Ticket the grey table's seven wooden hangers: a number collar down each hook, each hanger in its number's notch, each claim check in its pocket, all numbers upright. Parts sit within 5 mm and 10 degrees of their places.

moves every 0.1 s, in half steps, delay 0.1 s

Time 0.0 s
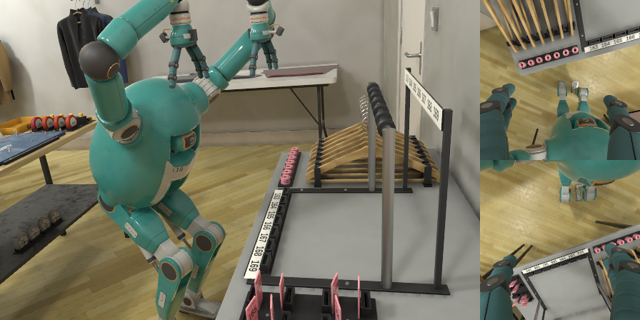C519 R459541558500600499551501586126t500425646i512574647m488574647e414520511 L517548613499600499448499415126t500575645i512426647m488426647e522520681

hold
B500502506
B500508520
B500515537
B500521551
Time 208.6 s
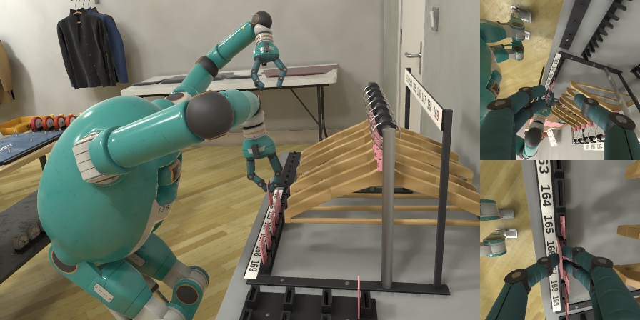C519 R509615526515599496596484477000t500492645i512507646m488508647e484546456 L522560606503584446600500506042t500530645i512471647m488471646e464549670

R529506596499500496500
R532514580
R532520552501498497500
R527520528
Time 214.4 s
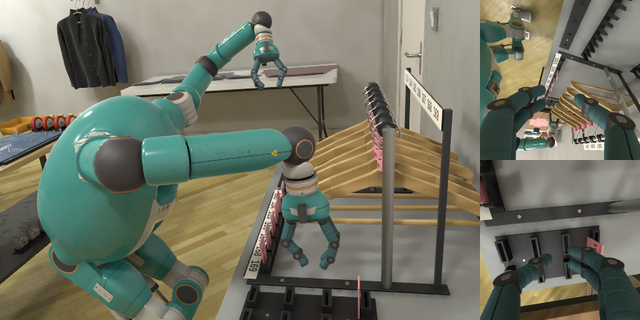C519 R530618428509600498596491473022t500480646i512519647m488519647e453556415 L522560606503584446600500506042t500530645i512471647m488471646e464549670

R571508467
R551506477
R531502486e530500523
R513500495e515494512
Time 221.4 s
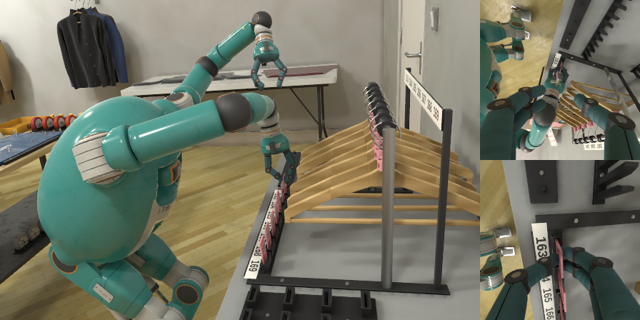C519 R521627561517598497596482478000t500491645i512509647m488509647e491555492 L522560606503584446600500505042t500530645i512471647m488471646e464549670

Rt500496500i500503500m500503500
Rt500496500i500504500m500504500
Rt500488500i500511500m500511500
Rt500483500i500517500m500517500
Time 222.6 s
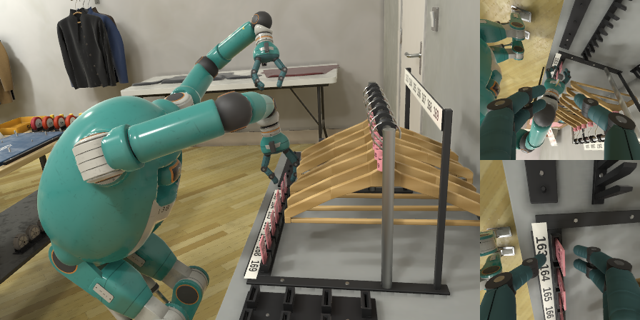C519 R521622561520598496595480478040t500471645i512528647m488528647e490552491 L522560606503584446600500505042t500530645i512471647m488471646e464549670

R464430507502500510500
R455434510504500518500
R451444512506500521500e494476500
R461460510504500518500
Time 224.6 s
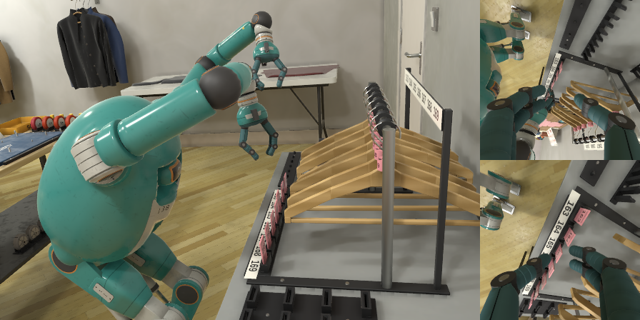C519 R506599545520597485593487535027t500478645i512521647m488521646e485538479 L522560607503584446600500506042t500530645i512471647m488471646e464549670

R496488461486464492500
R498490460486466492500
R500490460486466492500
R502490459486466492500
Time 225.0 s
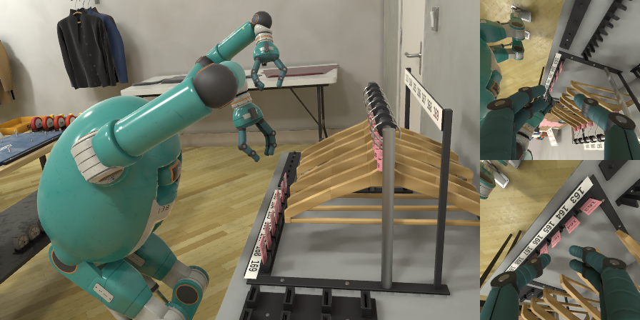C519 R506596535532593482577486563027t500478645i512521647m488521646e484535471 L522560607503584446600500506042t500530645i512471647m488471646e464549670

R506490459486466492500
R510492458487466494500
R514494457487466494500
R519494454486466492500
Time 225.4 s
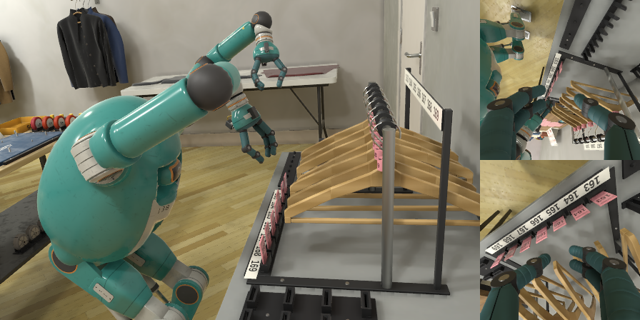C519 R509595525542589483557489582027t500478645i512521647m488521646e481535462 L522560606503584446600500506042t500530645i512471647m488471646e464549670

R528494454486466492500e482500451
R540498451486466492500e481504447
R551502447486466492500e480510446
R560508448486468492500
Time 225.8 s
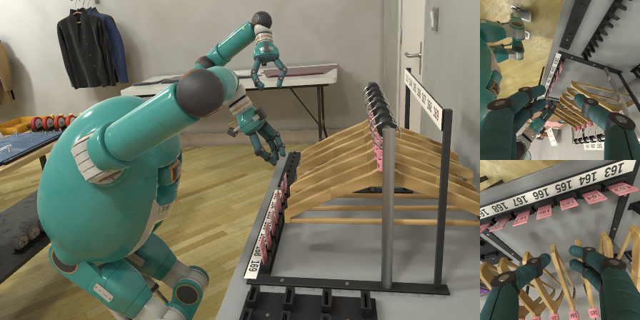C519 R519594515551585487533495594027t500477645i512521647m488521646e477536450 L522560606503584446600500506042t500530645i512471647m488471646e464549670

R562514454489472493500
R552528468492482496500
R539540484
R529540491499498498500
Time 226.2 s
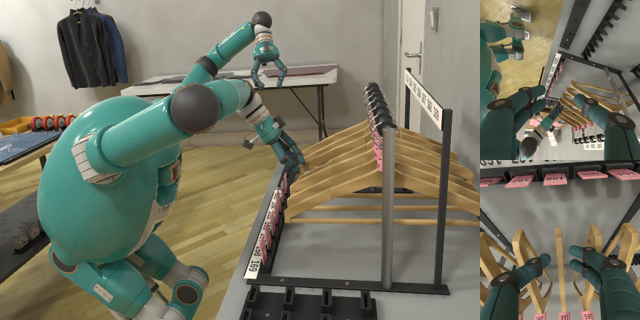C519 R529601509554583489522499597027t500477645i512521647m488521646e476542444 L522560607503584446600500506042t500530645i512471647m488471646e464549670

R521534494
R512520498500500500500
hold
hold
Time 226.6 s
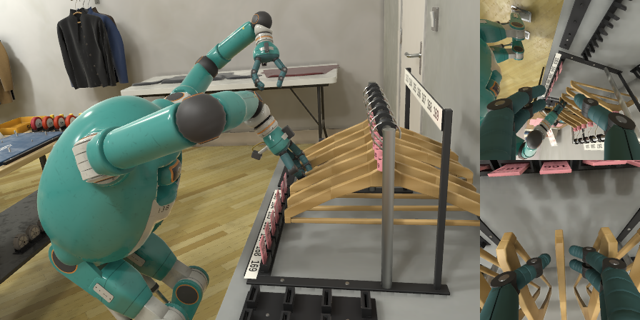C519 R532604508555583489522498598027t500477645i512521647m488521646e477545444 L522560607503584446600500506042t500530645i512471647m488471646e464549670

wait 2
Rt500504500i500496500m500496500
Ri500495500m500495500
Rt500504500i500495500
Rt500504500i500495500m500495500
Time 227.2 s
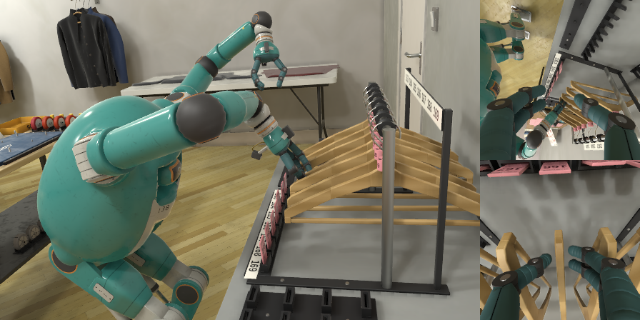C519 R532604508555583489522498598020t500481645i512518647m488518647e477545444 L522560606503584446600500506042t500530645i512471647m488471646e464549670

Rt500504500i500496500m500496500
Rt500502499i500498499m500498499
Rt500505498i500495498m500496498
Rt500501500i500499500m500499500
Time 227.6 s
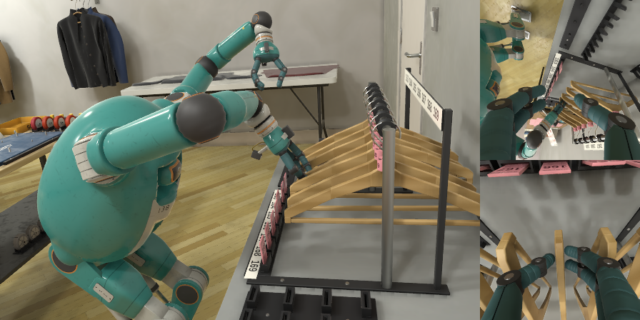C519 R532604509555583489522498598010t500486644i512513646m488513645e477545444 L522560606503584446600500506042t500530645i512471647m488471646e464549670

Rt500503500i500497500m500497500
Rt500506498i500495499m500495499
Rt500507497
Ri500494498m500495498
Rt500506498i500495498
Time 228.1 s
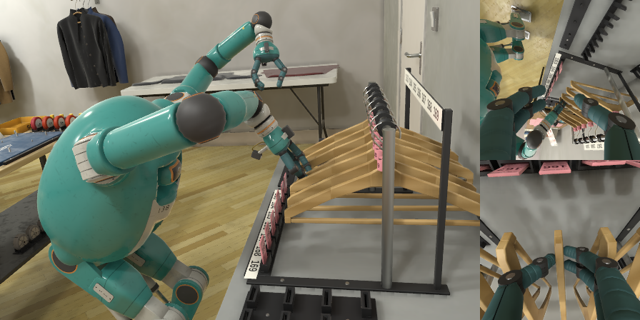C519 R532604508555583489522498598008t500487644i512512646m488512646e477545444 L522560606503584446600500506042t500530645i512471647m488471646e464549670

Rt500505499m500496499
hold
hold
Rt500504498i500496499m500497499
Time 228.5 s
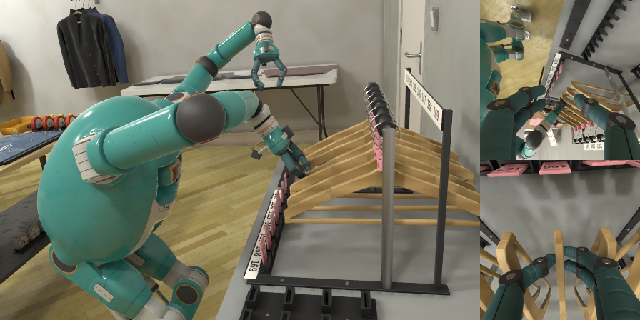C519 R532604508555583489522498598008t500487645i512512646m488512646e477545444 L522560606503584446600500506042t500530645i512471647m488471646e464549670

R497496499501500502500t500503499i500497499m500498499
R494494500501500504500t500502499i500498499
R494492502501500504500m500499500
R494494502500500504500t500501500i500499500
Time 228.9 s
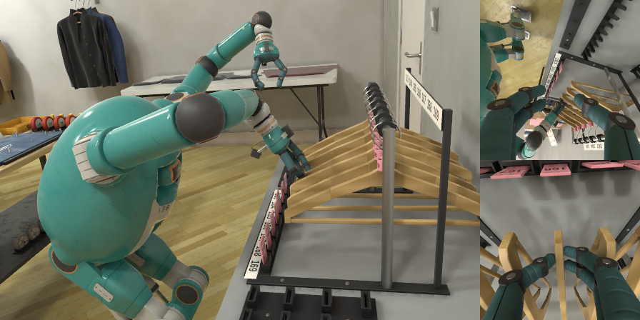C519 R531603509553584490522498598009t500486645i512512646m488512646e477545443 L522560606503584446600500506042t500530645i512471647m488471646e464549670

R496496501
Rt500503499i500498499m500498499
hold
Rt500502499i500498499
Rt500501500i500499500m500499500
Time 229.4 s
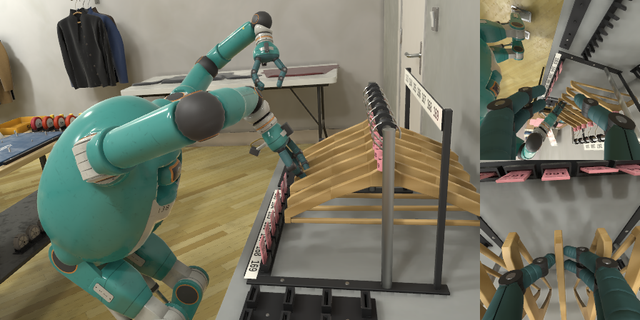C519 R530603509552585489522499598011t500485645i512513646m488513646e477544444 L522560606503584446600500506042t500530645i512471647m488471646e464549670

Rm500499500
Rt500499500i500501500m500501500
Rt500498500i500502500m500502500
Rt500496500i500504500m500504500
Rt500495500i500505500m500505500
Rt500494500i500507500m500507500
Rt500495500
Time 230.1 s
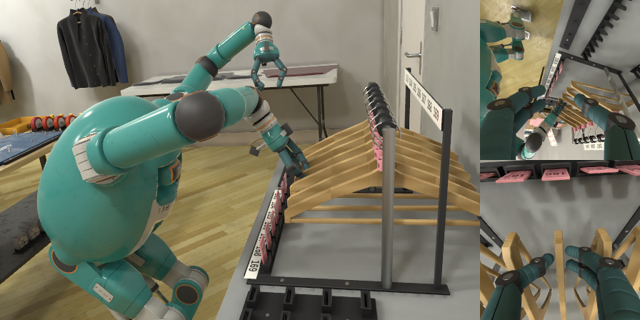C519 R530603509552585489522499598020t500480645i512518646m488518646e477544444 L522560606503584446600500506042t500530645i512471647m488471646e464549670

Ri500504500
Rm500502500
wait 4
R498496501
R488480502
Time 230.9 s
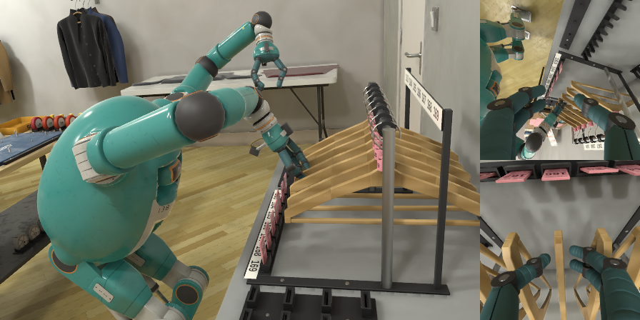C519 R530603509552585489522499598027t500477645i512522646m488522646e477544444 L522560606503584446600500506042t500530645i512471647m488471646e464549670

R477462500
R468454482503500501500e470470477
R463456458
R469474435501498504500
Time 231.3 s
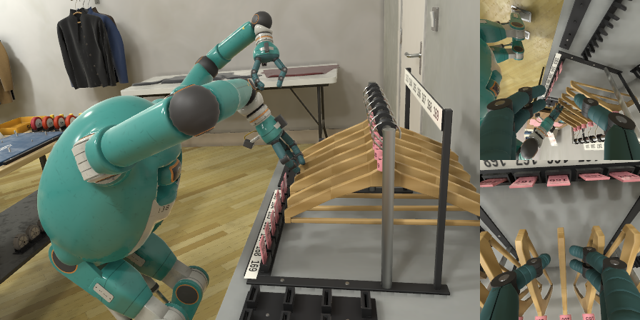C519 R525595506552585490522498598027t500477645i512522646m488522646e471539438 L522560607503584446600500505042t500530645i512471647m488471646e464549670

R480498424500498504500
R501524444
R518538474
R524540491
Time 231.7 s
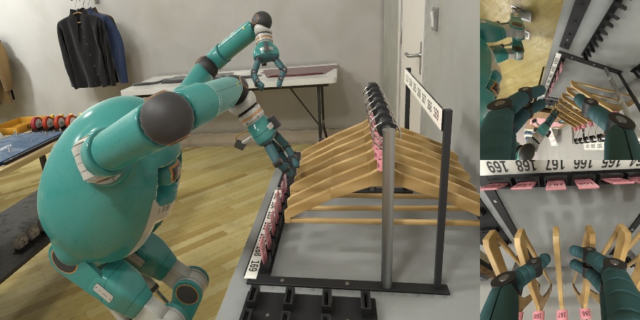C519 R522596493550586491521498598027t500477645i512522646m488522646e465543429 L522560606503584446600500506042t500530645i512471647m488471646e464549670

R519534495
R510518498
hold
hold
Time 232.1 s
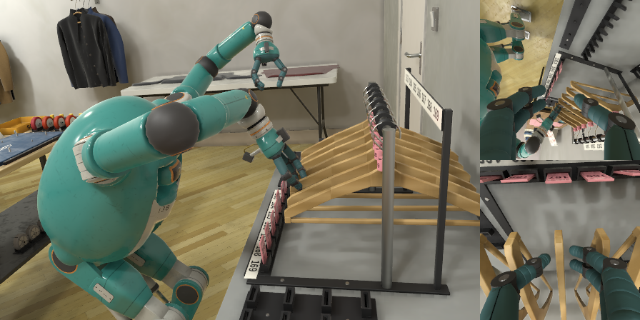C519 R526601493550586491521498598027t500477645i512522646m488522646e466545429 L522560607503584446600500506042t500530645i512471647m488471646e464549670

Rt500504500i500496500m500496500
R500500500t500505500i500495500
Rt500505500m500495500
Rt500505500i500495500m500495500
Rt500504500i500495500m500495500
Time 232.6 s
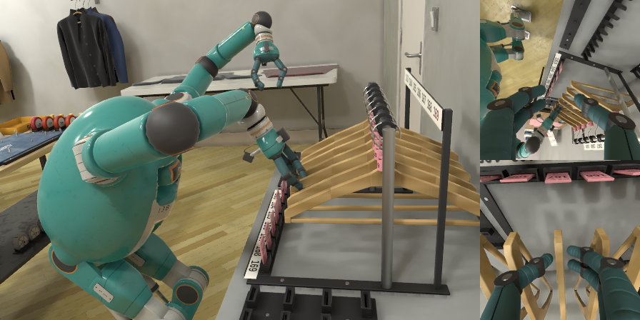C519 R526601493550586491521498598018t500482645i512517646m488518646e466545429 L522560606503584446600500505042t500530645i512471647m488471646e464549670

Rt500502500i500499500m500499500
Rt500505498i500496499m500496499
Rt500501500i500499500m500499500
Rt500504499i500497499m500497499
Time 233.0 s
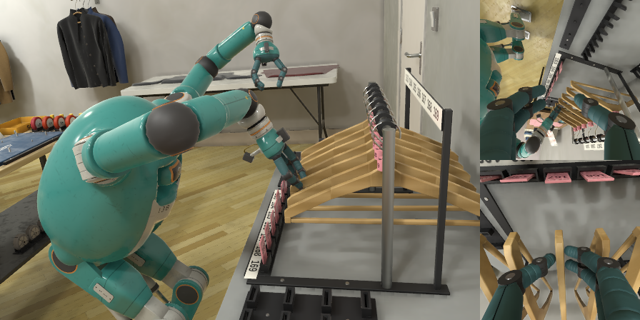C519 R526601493550586491521498598011t500486645i512514646m488514646e466545429 L522560606503584446600500506042t500530645i512471647m488471646e464549670

Rt500506497i500495498m500495498
Rt500507497i500494498
hold
Rm500495498
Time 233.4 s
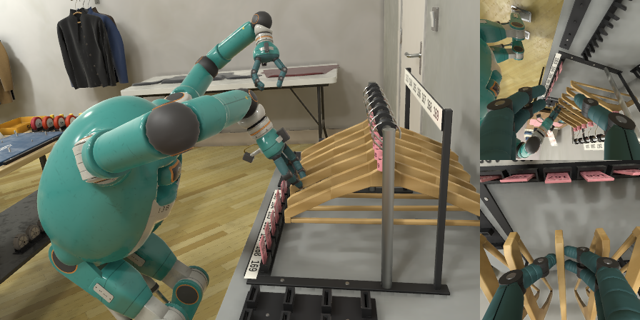C519 R526601493550586491521498598008t500488644i512513646m488513646e466545429 L522560606503584446600500506042t500530645i512471647m488471646e464549670

Rt500506498
hold
R502502499
R504504499499500498500
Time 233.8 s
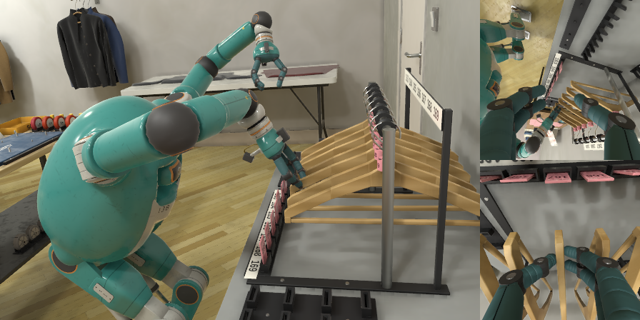C519 R526601493550586491521498598008t500488644i512513646m488513646e466545429 L522560606503584446600500506042t500530645i512471647m488471646e464549670

R504506499499500496500
R504506499
hold
Rt500505498m500496499
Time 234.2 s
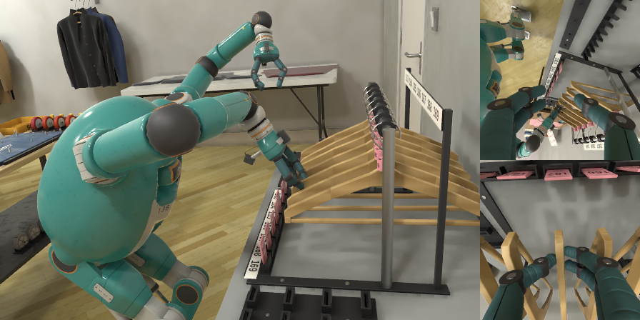C519 R527603492552585490521499598009t500487645i512513646m488513646e467546429 L522560606503584446600500506042t500530645i512471647m488471646e464549670

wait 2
Rt500503499i500498499m500498499
Rt500501500i500499500m500500499
Rt500498500i500502500m500502500
Rt500497500i500503500m500503500
Rt500496500i500504500m500504500
Rt500492500i500507500m500507500
Rt500492500i500507500
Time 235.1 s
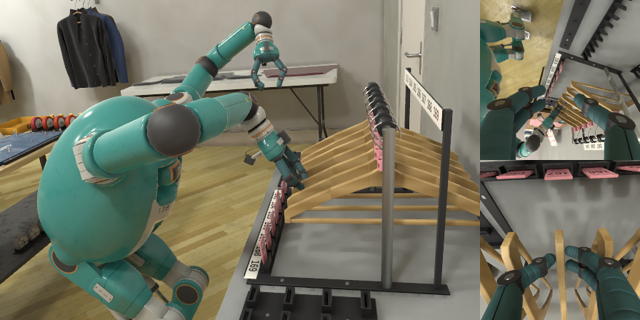C519 R527603492552585490521499598016t500484645i512516646m488517646e467546429 L522560606503584446600500506042t500530645i512471647m488471646e464549670

Rm500505501
Rt500497501
hold
hold
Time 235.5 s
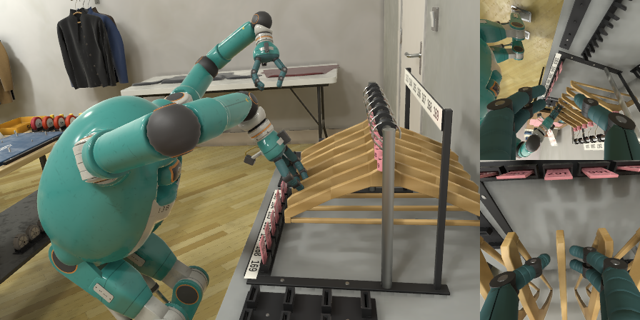C519 R527603492552585490521499598029t500476646i512522646m488522647e467546429 L522560606503584446600500506042t500530645i512471647m488471646e464549670

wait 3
R494490502e496490500
R482472504e489478500
R467454508e482468498
R451444512
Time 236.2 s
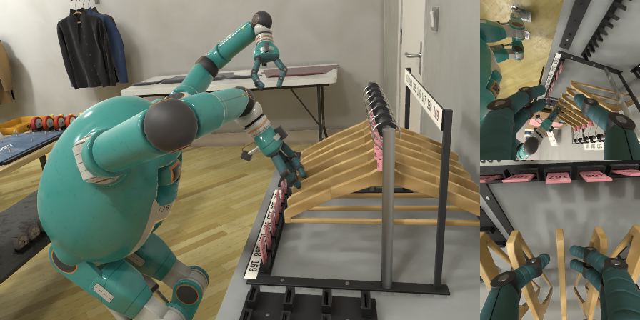C519 R521595493552585490521499598029t500476646i512522646m488522647e464542429 L522560606503584446600500505042t500530645i512471647m488471646e464549670

R433446516
R418458522
R417468522
R422474520
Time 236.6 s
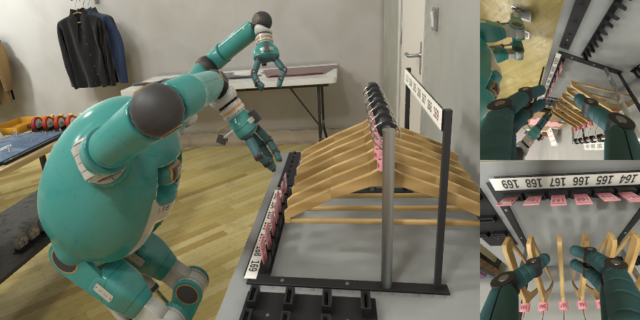C519 R504587498552585490521499598029t500476646i512522646m488522647e460535429 L522560606503584446600500505042t500530645i512471647m488471646e464549670

R436480517e485470506
R454486513e489476506
R471492509e494486502
hold
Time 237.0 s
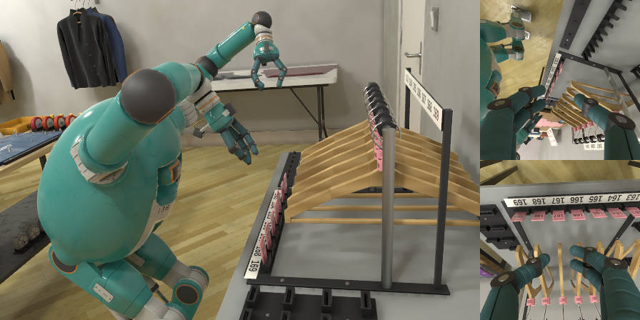C519 R495584500552585490521499598029t500476646i512522646m488522647e458530431 L522560607503584446600500505042t500530645i512471647m488471646e464549670

R498500501
R502500499502500499500
hold
R500500500
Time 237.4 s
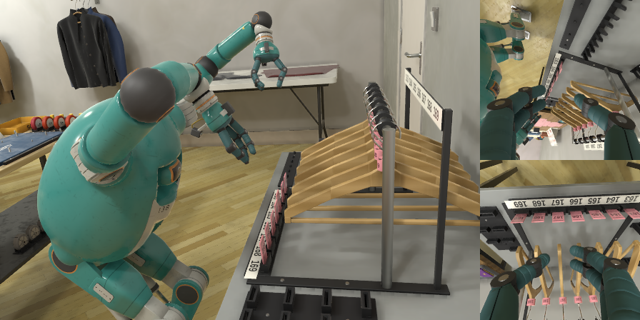C519 R495584500552585490521498598029t500476646i512522646m488522647e457530431 L522560606503584446600500506042t500530645i512471647m488471646e464549670

hold
hold
hold
hold
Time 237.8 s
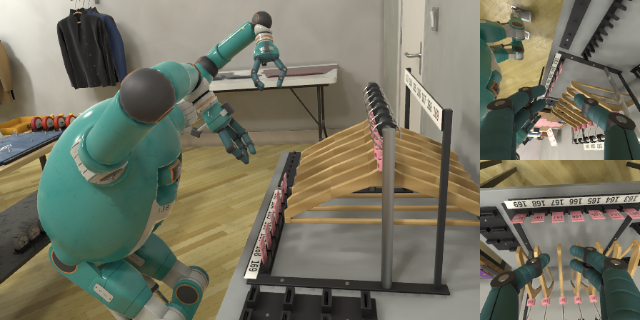C519 R495584500552585490521498598029t500476646i512522646m488522647e457530431 L522560606503584446600500506042t500530645i512471647m488471646e464549670

hold
hold
hold
hold
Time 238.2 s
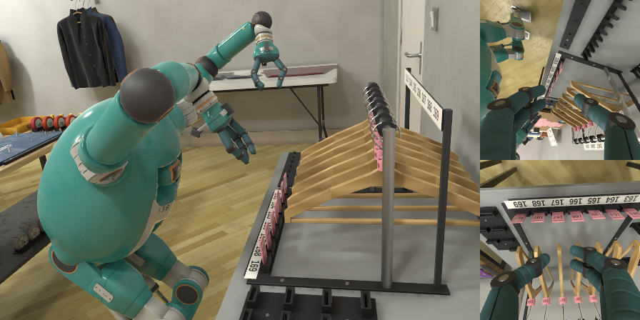C519 R495584500552585490521498598029t500476646i512522646m488522647e458530431 L522560606503584446600500506042t500530645i512471647m488471646e464549670

done
